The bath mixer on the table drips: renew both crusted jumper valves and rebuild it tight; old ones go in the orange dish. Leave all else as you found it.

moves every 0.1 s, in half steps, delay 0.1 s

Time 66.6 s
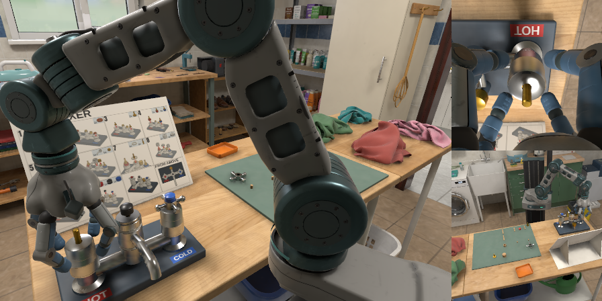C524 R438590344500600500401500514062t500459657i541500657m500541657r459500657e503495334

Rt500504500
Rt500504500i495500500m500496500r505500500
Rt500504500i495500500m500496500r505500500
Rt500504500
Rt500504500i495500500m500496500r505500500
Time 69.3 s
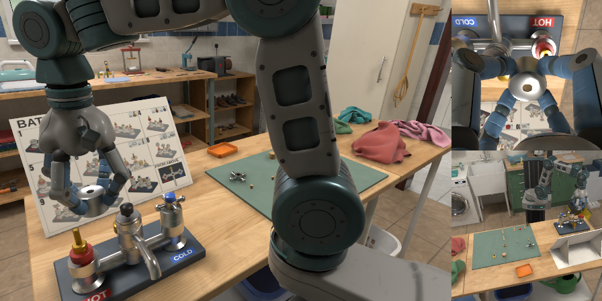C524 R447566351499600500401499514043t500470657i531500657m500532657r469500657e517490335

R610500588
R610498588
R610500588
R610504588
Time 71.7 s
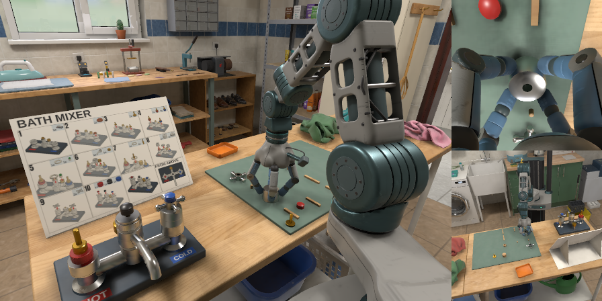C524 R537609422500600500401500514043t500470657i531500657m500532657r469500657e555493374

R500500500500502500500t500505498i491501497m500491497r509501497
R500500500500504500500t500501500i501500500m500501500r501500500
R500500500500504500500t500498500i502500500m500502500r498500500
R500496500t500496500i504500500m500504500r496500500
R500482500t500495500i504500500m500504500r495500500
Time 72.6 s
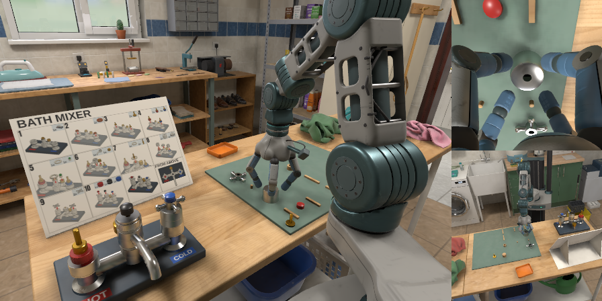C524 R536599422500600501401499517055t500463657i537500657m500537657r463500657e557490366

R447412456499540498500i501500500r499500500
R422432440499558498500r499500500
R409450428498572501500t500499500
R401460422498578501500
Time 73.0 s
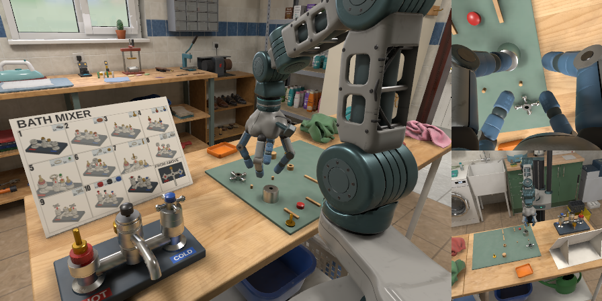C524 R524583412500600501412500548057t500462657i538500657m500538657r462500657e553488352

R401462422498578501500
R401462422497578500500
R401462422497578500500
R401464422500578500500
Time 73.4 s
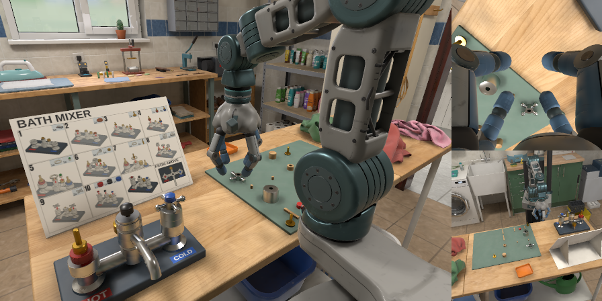C524 R506576398500600500445500584058t500461657i538500657m500538657r462500657e547488343

R402470420500580500500
R400476420498580501500
R400482420498580501500
R398486419500580500500
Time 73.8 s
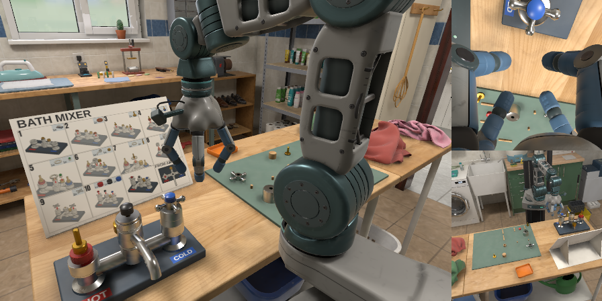C524 R486569382500600500499500600058t500461657i538500657m500538657r462500657e538488335

R398490419500582500500
R398492419500582503500
R400492420500582503500
R401492422501580502500
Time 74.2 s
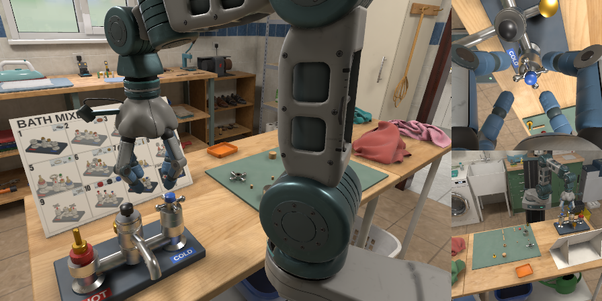C524 R464567365501600500554500584058t500461657i538500657m500538657r462500657e525488329

R403494425500578500500
R414498431500568500500
R430502444500556503500
R453516461500538503500
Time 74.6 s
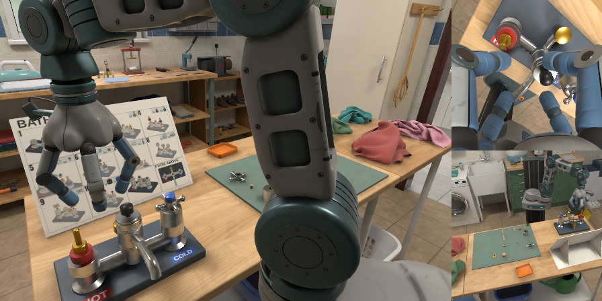C524 R443566348501600500592499539058t500461657i538500657m500538657r462500657e508491323

R475526480500522503500
R491522492
hold
R500500500500500500500
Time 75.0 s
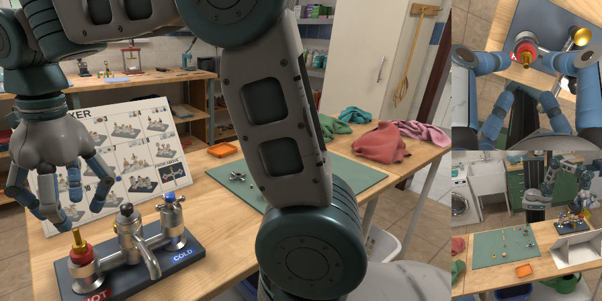C524 R438570344500600500597500525058t500461657i538500657m500538657r462500657e505492321

hold
hold
R501518502t500510500i490500500m500490500r505500500
R501536502
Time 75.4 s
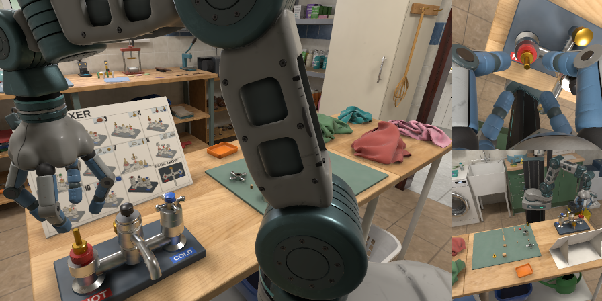C524 R438570344500600500597500525057t500462657i538500657m500538657r462500657e505492322

R501548502t500506500i495500500m500496500r505500500
R500550500t500503500i496500500m500496500r505500500
R500550500r505500500
R500548500t500500501i499500500m500499500r501500500
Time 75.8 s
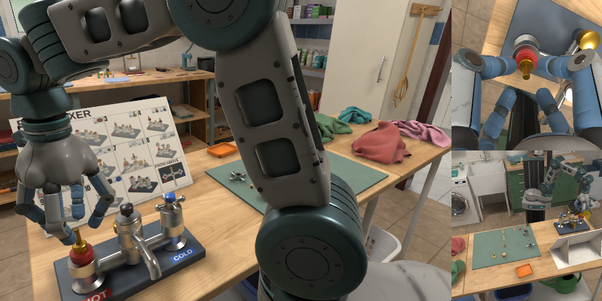C524 R438580344500600500597500525041t500470657i530500657m500530657r468500657e502493322

R500542500t500504499i493500498m500494498r506500498
R502532499t500499500i499500500m500499500r501500500
R502518499t500504499i493500498m500493498r507500498
R501506502t500499501i502500501m500502501r500500501
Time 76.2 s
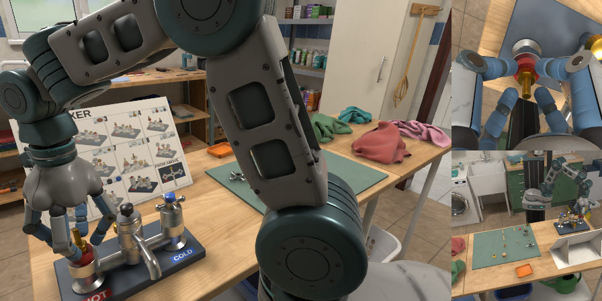C524 R438588344501600500597500525036t500472657i526500657m500527657r472500657e500494323

hold
Ri504500501
hold
Rt500505500i495500500m500496500r505500500
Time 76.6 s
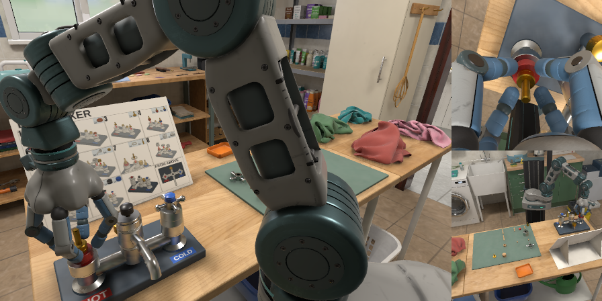C524 R438588344500600500597500525037t500472658i528500657m500528657r472500657e500494323

Ri495500500r505500500
Rt500506500m500495500r505500500
Rt500506500i495500500m500495500r505500500
Rt500506500i495500500m500496500r505500500
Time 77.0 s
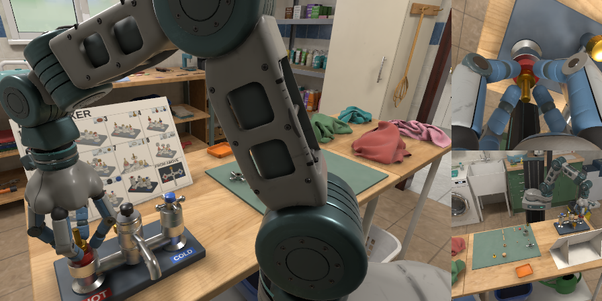C524 R438588344500600500597500525027t500477658i523500657m500524657r477500657e500494323

Rt500506500i495500500m500495500r505500500
Rt500500499i495500500m500495500r502500500
Ri500500499m500495500r500500499
Rt500511494i487500493m500488494r514500493
Rt500521490i475500485m500477486r526500485
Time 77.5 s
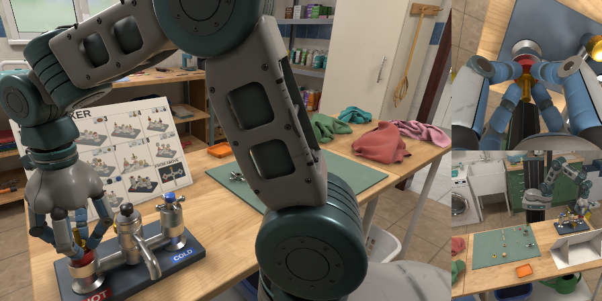C524 R438588344500600500597500525021t500479658i520500658m500519658r479500658e500494323

Rt500527485i466500477m500468477r535500477
Ri467500478
Rt500525486
Rm500469479
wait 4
R502496499
hold
Ri468499479r534499478
hold
Ri468499479r533499478
Ri468499479r533499478
R502496499500496500500i468499479r533499478
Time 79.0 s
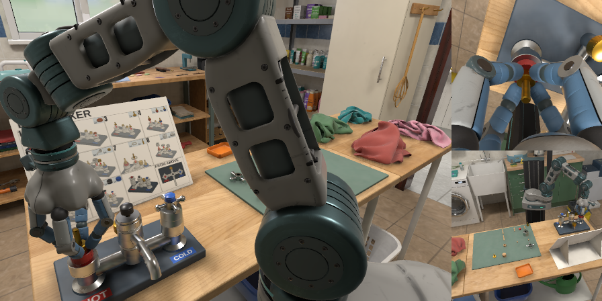C524 R438588344500600500597500525017t500481657i518500657m500518657r481500657e501494323

R502496499500490500500i468499479m500469478r533499478
R502496499500474500500i468498479r533498478
R502496499500458500500i468498479r533498478
R502496499500432500500t500524487i468498479r533498478
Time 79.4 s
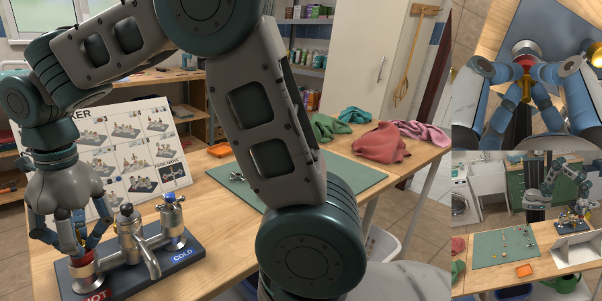C524 R438588344500600500591500541017t500482657i518500657m500518657r482500657e501494324

R503496500500404500500i468498479r533498478
R503496500500384500500i468498479r533498478
R503496500500378500500i468498479r533498478
R503496500500376500500i468498478r533498478
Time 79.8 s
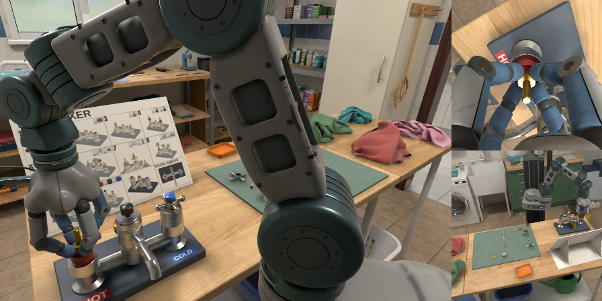C524 R438588344500600500538500593017t500482657i518500657m500518657r482500657e502494326

R503496500500376500500i468498478r533498478
R503496500500378500500i468498478r533498478
R503496500500378500500i468498478m500468477r533498478
R503496500499378498500i468498478r533498478
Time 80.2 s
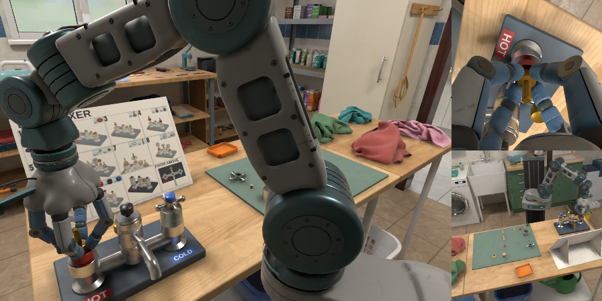C524 R438588344500600500463500593017t500482657i518500657m500518657r482500657e502494329

R503496500499378498500i468498478r533498478
R503496500500378500500i468498478r533498478
R503496500500378500500i468498478r533498478
R503496500500378500500i468498478r533498478
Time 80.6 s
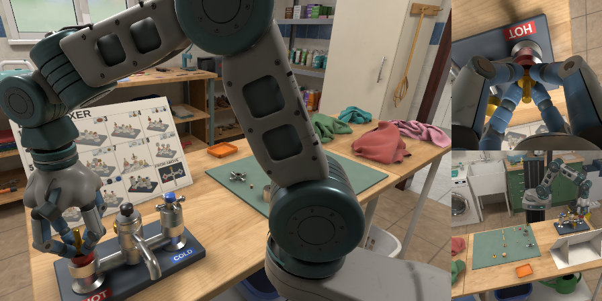C524 R438588344500600500405500531017t500482657i518500657m500518657r482500657e503494332

R501496502500378500500i468498479r533498478
R503496500500378500500i468498479r533498478
R501496502500378500500i468498478r533498478
R501496502500378500500i468498478r533498478
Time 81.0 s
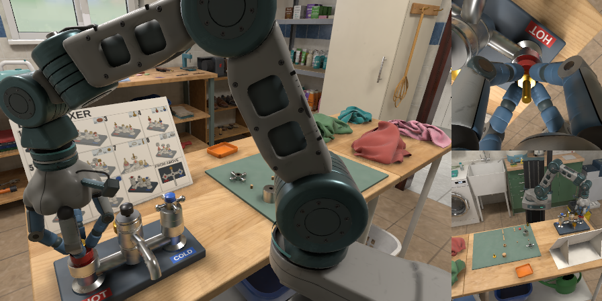C524 R438588344500600500415500447017t500482657i518500657m500518657r482500657e504495335

R501496502500378500500i468498478r533498478
R501496502500378500500i468498478r533498478
R503496500500378500500i468498478m500467477r533498478
R503496500498378501500i468498478r533498478
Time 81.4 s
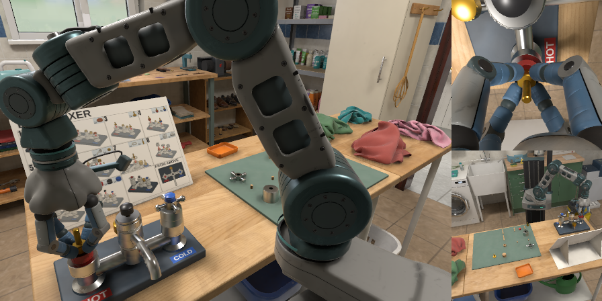C524 R438588344500600500498500400017t500482657i518500657m500518657r482500657e505497338

R501496502498378501500i468498479r533498478
R501496502500386500500i468498479r533498478
R503496500500404500500i468497479r533497478
R503496500500434500500t500523487i468497478r533497478
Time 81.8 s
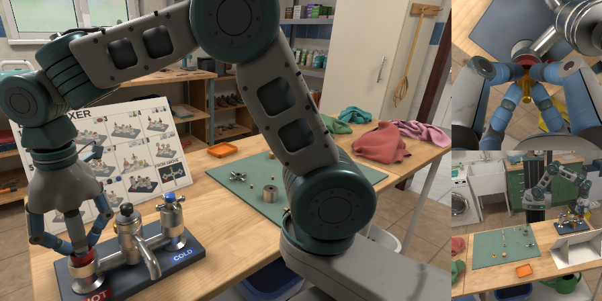C524 R438588344500600500565500424017t500482657i518500657m500518657r482500657e505497339

R503498500500468500500i468497478r533497478
Ri468497478r533497478
Ri468497478r533497478
Ri468497479r533497478
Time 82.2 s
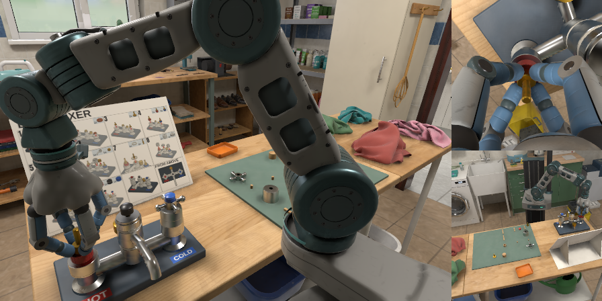C524 R438588344500600500580500439017t500482657i518500657m500518657r482500657e505498340

Rt500518491i475498485m500474484r526498485
R503496500500502500500t500506498i491499496m500491496r509499496
R503496500500506500500t500499500i501500500m500501500r499500500
R501498502500520500500t500497500i503500500m500503500r497500500
R500498500500538500500t500495499i505500499m500505499r496500499
R500500500500572500500r497500499
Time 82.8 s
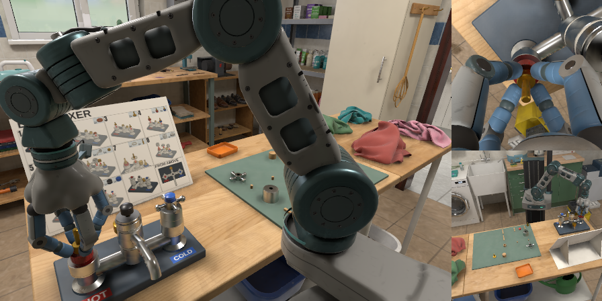C524 R438588344500600500573500432023t500479658i520500657m500521657r478500658e505497340

R500500500500604500500i502500500
R500500500500622500500i502500500m500501500
R500498500500626500500i501500501m500501501e495492485
R502500499500626500500i501500501m500501501r499500501
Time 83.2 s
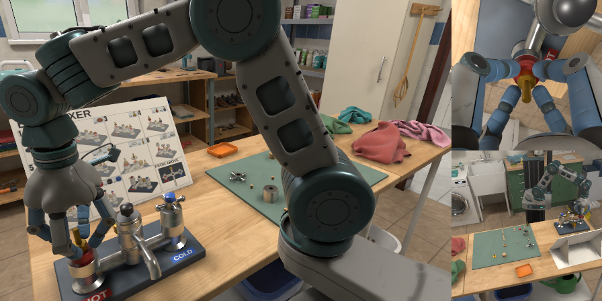C524 R438588344500600500497500400029t500476657i524500657m500524657r476500657e505496338

R499500498500624500500i501500501
R501500502500624500500t500499500
R501500502500626500500
R502500499500626500500
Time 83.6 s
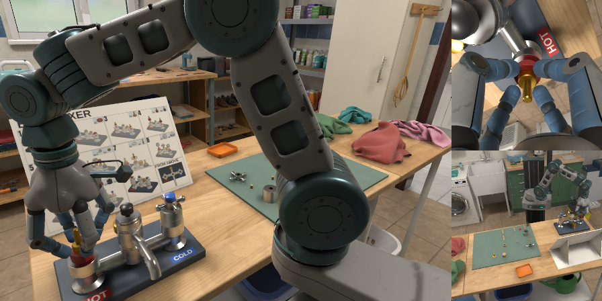C524 R438588344500600500428500431030t500475657i525500658m500525657r475500658e504495336

R500500500500624500500
R498498501500624500500
R500500500500626500500
R500500500500626500500
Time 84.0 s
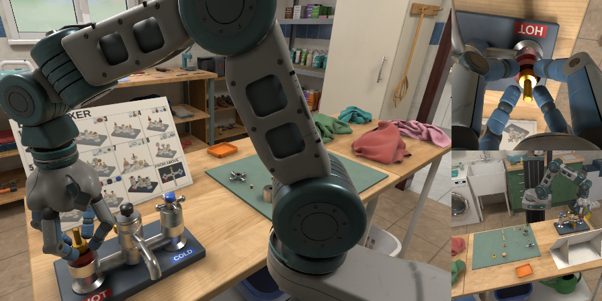C524 R438588344500600500401500514031t500475657i525500658m500525657r475500658e504495333

R500500500500624500500
R500498500500624500500
R500500500500626500500
R500500500500626500500
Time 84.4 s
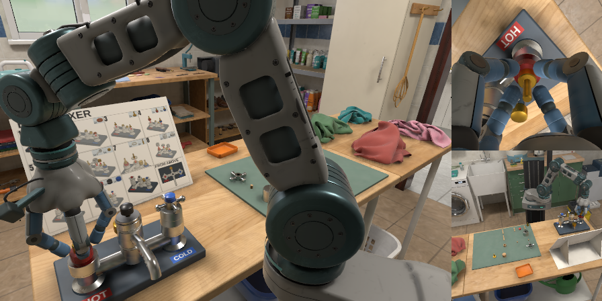C524 R438588344500600500449500586031t500475657i525500658m500525657r475500658e503494330

R500500500501624502500
R503498500501624502500
R503498500500626500500
R500500500500626500500
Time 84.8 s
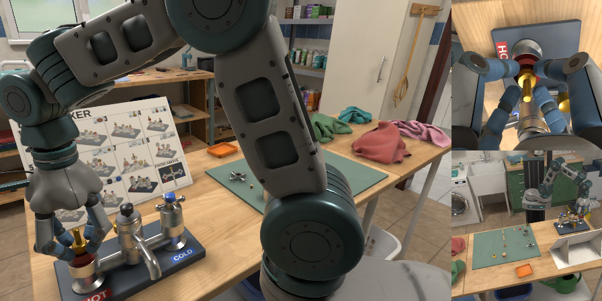C524 R438588344500600500546500589031t500475657i525500658m500525657r475500658e502494326

R500500500500622500500
R500500500500606500500
R500500500500584500500
R500500500500548500500
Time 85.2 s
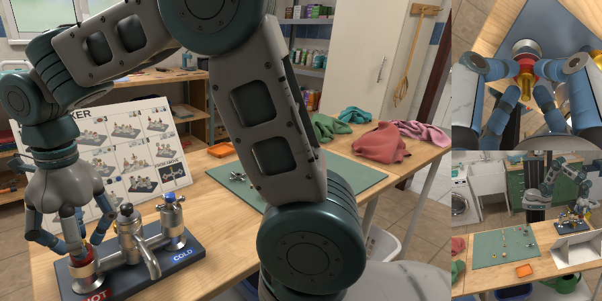C524 R438588344500600500595500533031t500475657i525500658m500525657r475500658e501494324

hold
R502498499500502500500
R500500500
hold
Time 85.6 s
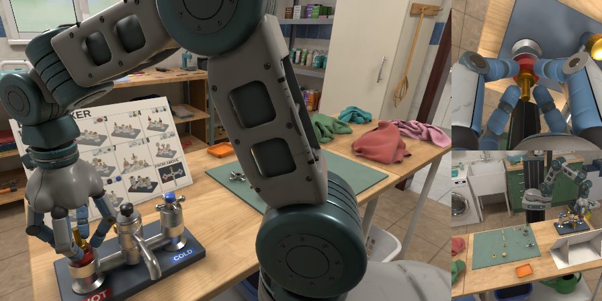C524 R438588344500600500597500525031t500475657i525500658m500525657r475500658e501494323

Rt500504500i495500500m500495500r506500500
R500500500500496500500
R500500500500494500500t500504500i495500500
R500500500500492500500t500504500i495500500m500495500r506500500
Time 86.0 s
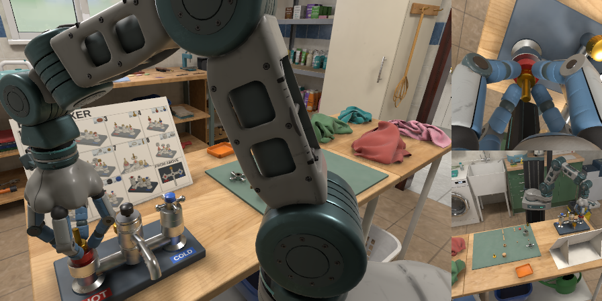C524 R438588344500600500596500527024t500478657i521500658m500521657r479500658e501494324

R501498502500484500500t500504500i499500499m500495500r501500499
R501498502500472500500t500499500i498500499m500499500r502500499
R500500500500446500500t500508496i485500493m500487493r515500492
R500500500500412500500t500516491i473500485m500475485r528500484
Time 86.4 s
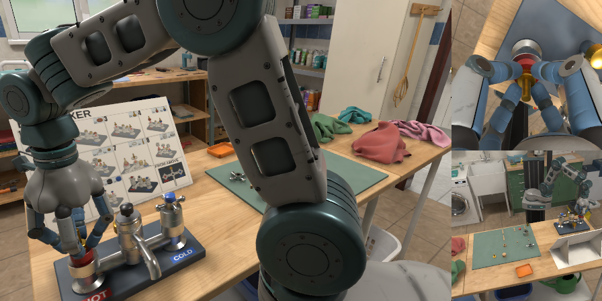C524 R438588344500600500591500541022t500479658i520500658m500519658r480500658e501494324

R500500500500386500500t500523486i465500477m500467477r536500476
R500498500500376500500t500522487
R500498500500376500500r534500477
R500498500498376501500t500521488
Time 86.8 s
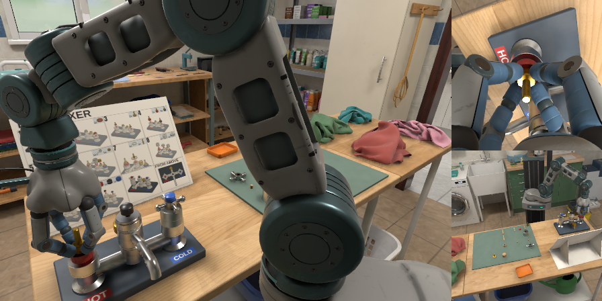C524 R438588344500600501523499597017t500481656i518500657m500517657r482500657e502494327

R502498499498376501500
R502498499500374500500
R502498499500374500500
R502498499499376498500
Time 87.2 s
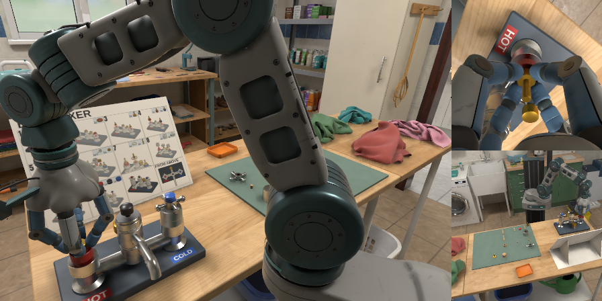C524 R438588344499600500439499579017t500481656i518500657m500517657r482500657e503494331

R503498500499376498500
R503498500500376500500e502502506
R504498499500376500500
R504498499502376499500
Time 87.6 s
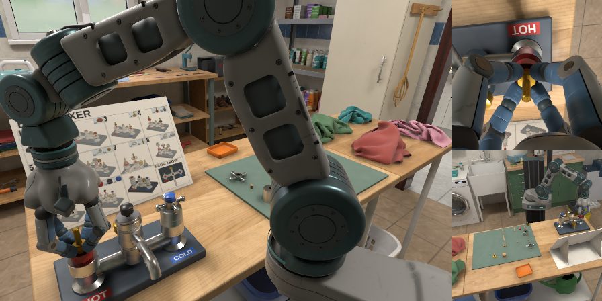C524 R437588344499600500401499513017t500481656i518500657m500517657r482500657e503495333

R503498500502376499500
R503498500500376500500
R504498502499376498500
R504498502500376500500
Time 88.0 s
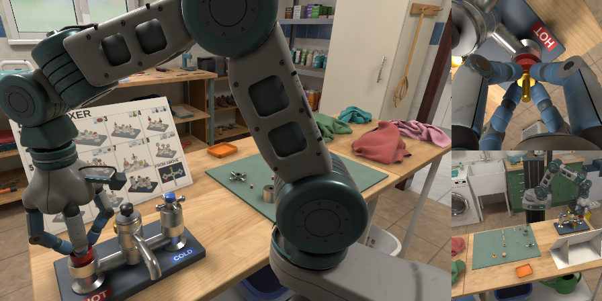C524 R437588344500600500436500423017t500481656i518500657m500517657r482500657e504495336

R504498502500376500500
R504498502500376500500
R503498503502376499500
R503498503502376499500
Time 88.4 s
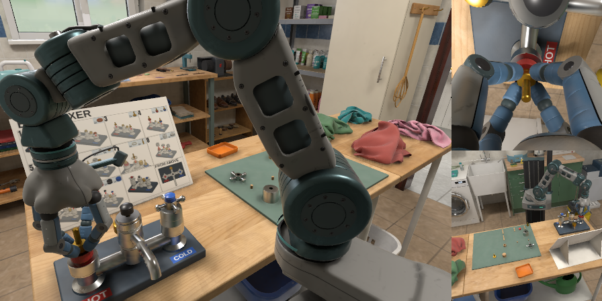C524 R438588344500600500508500400017t500481656i518500657m500517657r482500657e505496337

R503498503500386500500
R503498503500404500500
R501498502500434500500
R501498502500468500500
